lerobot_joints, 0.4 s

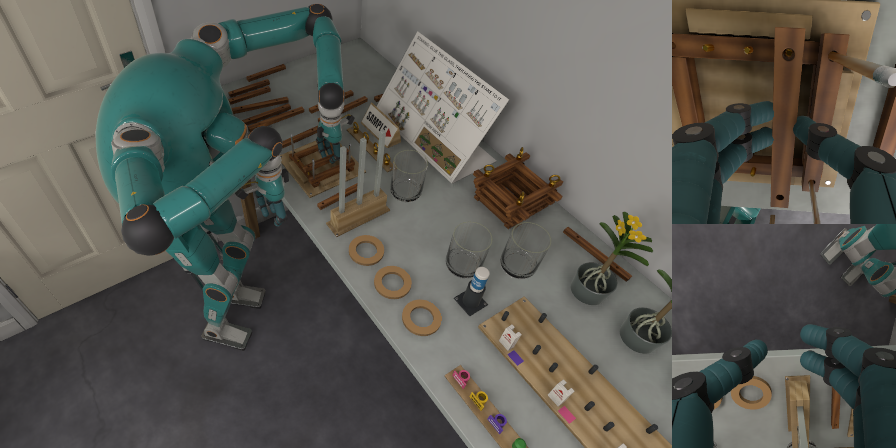R joints 100 83 -70 127 109 -91 -68, 351 -234 205, -1 -1 -100, -70 71 0, 25, tips 0 -22 146, 12 21 147, -12 20 146. L joints 91 58 -81 114 -90 81 29, 406 148 60, -2 3 -100, 70 -71 -3, 12, tips 0 15 145, 12 -14 146, -12 -14 146. Torso joints 475. Base. Camera 666 -999 1178, -13 62 -78, 98 21 1
{"right_j1.pos": 99.7, "right_j2.pos": 82.8, "right_j3.pos": -70.2, "right_j4.pos": 126.9, "right_j5.pos": 109.0, "right_j6.pos": -90.8, "right_j7.pos": -67.7, "right_grip.pos": 20, "right_thumb_x.pos": 0.0, "right_thumb_y.pos": -21.9, "right_thumb_z.pos": 145.7, "right_index_x.pos": 11.5, "right_index_y.pos": 21.0, "right_index_z.pos": 146.7, "right_middle_x.pos": -11.5, "right_middle_y.pos": 20.4, "right_middle_z.pos": 146.2, "left_j1.pos": 90.7, "left_j2.pos": 58.2, "left_j3.pos": -81.3, "left_j4.pos": 113.8, "left_j5.pos": -89.9, "left_j6.pos": 80.6, "left_j7.pos": 29.1, "left_grip.pos": 9, "left_thumb_x.pos": 0.0, "left_thumb_y.pos": 14.9, "left_thumb_z.pos": 144.7, "left_index_x.pos": 11.5, "left_index_y.pos": -13.9, "left_index_z.pos": 146.2, "left_middle_x.pos": -11.5, "left_middle_y.pos": -13.9, "left_middle_z.pos": 146.2, "t1.pos": 474.9, "forward.pos": 0.0, "left.pos": 0.0, "turn_left.pos": 0.0}

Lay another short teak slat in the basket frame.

{"right_j1.pos": 99.6, "right_j2.pos": 82.8, "right_j3.pos": -70.2, "right_j4.pos": 126.8, "right_j5.pos": 109.0, "right_j6.pos": -90.8, "right_j7.pos": -67.7, "right_grip.pos": 20, "right_thumb_x.pos": 0.0, "right_thumb_y.pos": -21.3, "right_thumb_z.pos": 145.7, "right_index_x.pos": 11.5, "right_index_y.pos": 20.5, "right_index_z.pos": 146.6, "right_middle_x.pos": -11.5, "right_middle_y.pos": 20.5, "right_middle_z.pos": 146.2, "left_j1.pos": 89.6, "left_j2.pos": 57.7, "left_j3.pos": -81.9, "left_j4.pos": 113.5, "left_j5.pos": -91.3, "left_j6.pos": 79.7, "left_j7.pos": 29.3, "left_grip.pos": 0, "left_thumb_x.pos": 0.0, "left_thumb_y.pos": -10.4, "left_thumb_z.pos": 131.3, "left_index_x.pos": 11.5, "left_index_y.pos": 7.1, "left_index_z.pos": 136.2, "left_middle_x.pos": -11.5, "left_middle_y.pos": 7.1, "left_middle_z.pos": 136.2, "t1.pos": 475.0, "forward.pos": 0.0, "left.pos": 0.0, "turn_left.pos": 0.0}
